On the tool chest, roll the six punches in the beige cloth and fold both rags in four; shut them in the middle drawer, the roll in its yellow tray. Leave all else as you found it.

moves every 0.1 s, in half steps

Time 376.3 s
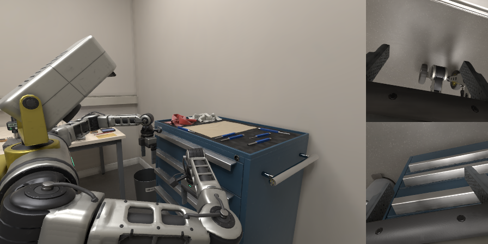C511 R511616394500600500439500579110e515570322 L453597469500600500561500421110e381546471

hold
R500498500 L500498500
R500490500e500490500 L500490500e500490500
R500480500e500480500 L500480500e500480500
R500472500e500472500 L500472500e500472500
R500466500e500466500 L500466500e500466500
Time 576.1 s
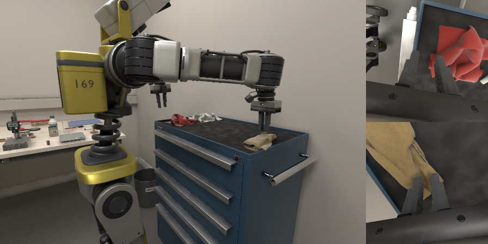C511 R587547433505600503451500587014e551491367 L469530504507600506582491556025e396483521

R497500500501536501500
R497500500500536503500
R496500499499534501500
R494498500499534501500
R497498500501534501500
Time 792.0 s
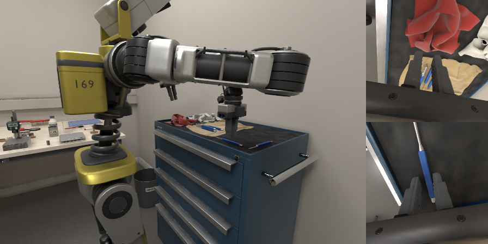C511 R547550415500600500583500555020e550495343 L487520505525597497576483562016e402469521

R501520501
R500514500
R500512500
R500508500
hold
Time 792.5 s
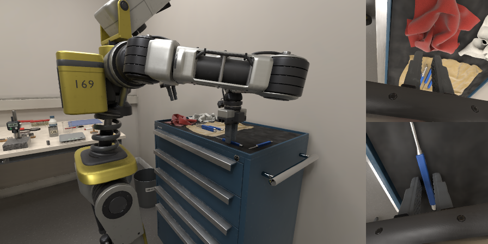C511 R547554415500600500584500555020e550496343 L487520505525597497576482562016e402469521

hold
hold
R500500500500500500480
hold
hold
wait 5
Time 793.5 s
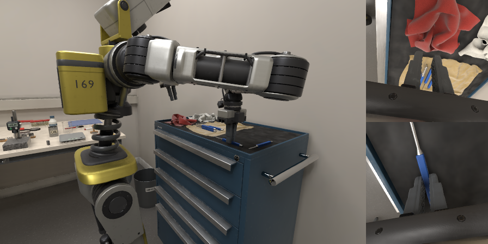C511 R547554415500600500584500555009e550496343 L487520505525597497576483562016e402469521

R500480500
R500460500
R500450500
R499454507
R498470540
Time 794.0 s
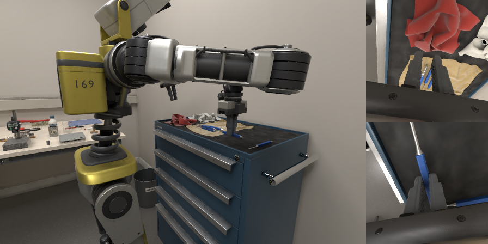C511 R547545415500600500584500555009e551493343 L487520505525597497576482562016e402469521

R496490574
R492500589500498500500
R492500592e502494588
R492500592 Le501496499
R492498592
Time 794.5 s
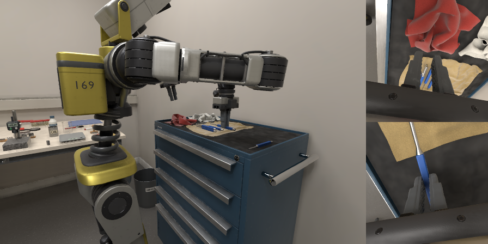C511 R545544438500600500583500555009e551492366 L487520505524597497576483562016e402469521

R490500591500498500500
R492500589
R493500591501498499500
R493500591
R493498591503498500500
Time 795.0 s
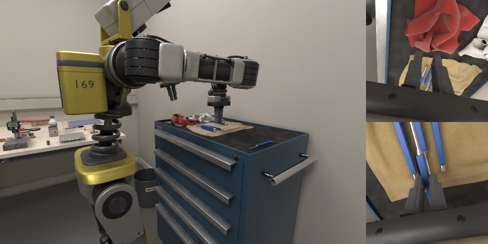C511 R543544462500600499583501556009e544491391 L487520505525597497576482562016e402468520

R493502585
R495522554
R500540520
R503536500
R501522499
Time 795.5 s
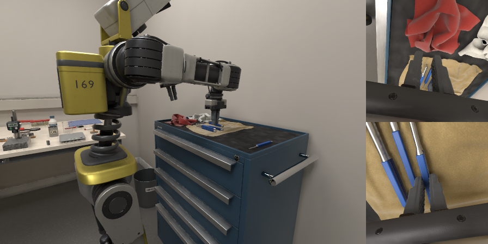C511 R542550474500600500582500557009e537493402 L487520505525597497576483562016e402468520

R500510500
hold
hold
hold
R500500500500500500510
R500500500500500500506
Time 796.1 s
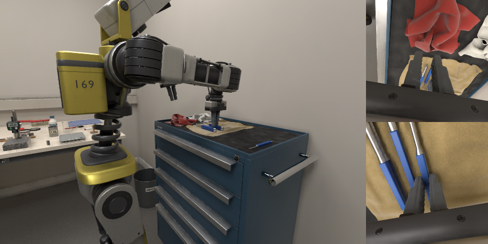C511 R542551474500600500582500557014e537494402 L487520505525597497576483562016e402468520

hold
hold
hold
hold
R500484500
R500454500
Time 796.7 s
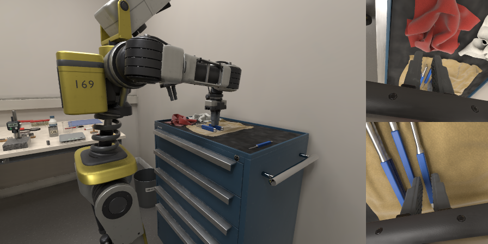C511 R542549474500600500582500557015e537493402 L487520505525597497576483562016e402468520

R500448500
R499472499
R500494500
hold
hold
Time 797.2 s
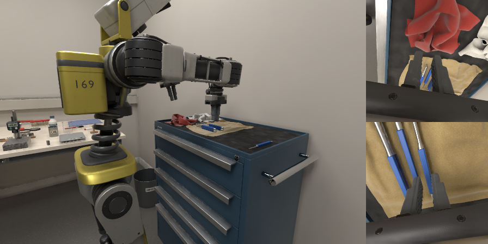C511 R542543474500600500582500557015e537490402 L487520505525597497576483562016e402468520

R512502476499516499504
R525504454499532499500
R530504443500538500500
R529504444501538501500
R527502446500538500500
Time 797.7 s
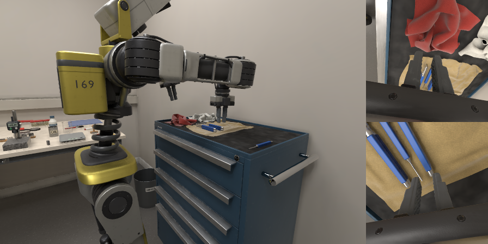C511 R548544462500600500595500530019e544491391 L487520505525597497576483562016e402468520

R529502444500538500500
R529502444499538501500
R530504446499538501500
R529504447500536500500
R527504446500536500500
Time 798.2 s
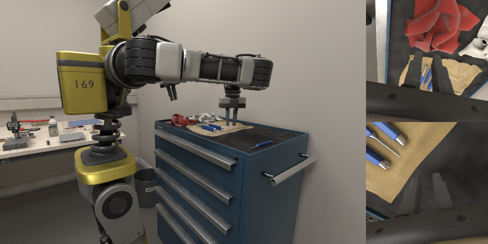C511 R556545447500600501600500495019e549492376 L487520505525597497576483562016e402468520

R529502444499538501500
R529502444499538501500
R529504444500538500500
R529504444500538500500
R530502446500538500500
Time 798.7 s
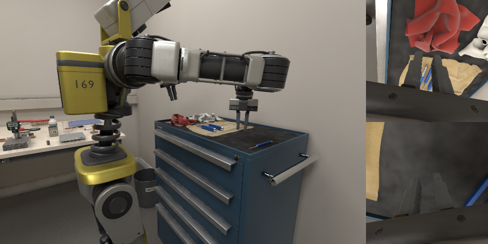C511 R564546432500600500592500460019e552493362 L487520505525597497576483562016e402468521

R529502447500536500500
R527504446499536499500
R527504446499538501500
R529504444499538501500
R529502444500538500500
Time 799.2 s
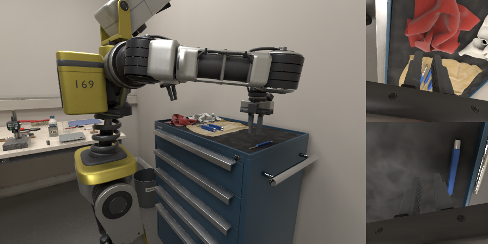C511 R572547417500600500572500431019e551493349 L487520505525597497576483562016e402468520

R529502444500538500500
R527502449500534500500
R516502469500522500500
hold
hold
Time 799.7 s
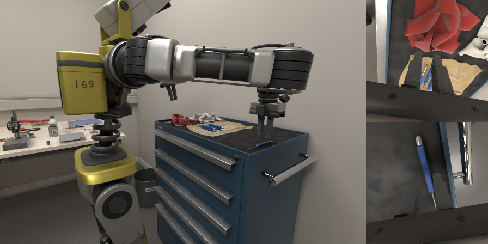C511 R576547408500600501556501417019e550493341 L487520505525597497576483562016e402468520

hold
hold
R501518499
R503532497
R503530497
